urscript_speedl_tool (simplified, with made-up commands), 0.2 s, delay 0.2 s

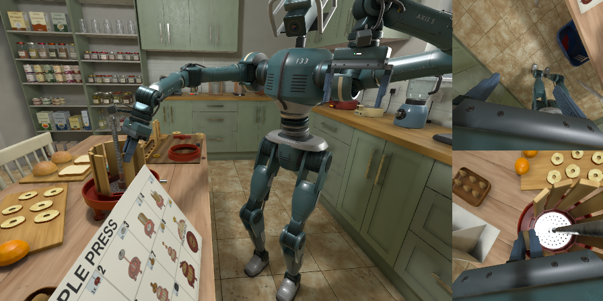R -318 278 651, -33 89 -32, -70 0 72, 10. L 320 71 567, 0 100 0, -72 0 69, 110. Base. Camera 490, 1 35 93, 100 -2 0

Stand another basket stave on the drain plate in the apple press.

right: speedl(in_tool([-0.001, 0.000, 0.001, 0.00, 0.00, 0.00]), a=5)
right: rq_move(255)
left: speedl(in_tool([0.000, 0.000, 0.000, 0.00, 0.00, 0.00]), a=5)
left: rq_move(0)
set_base([0.000, 0.000, 0.00])
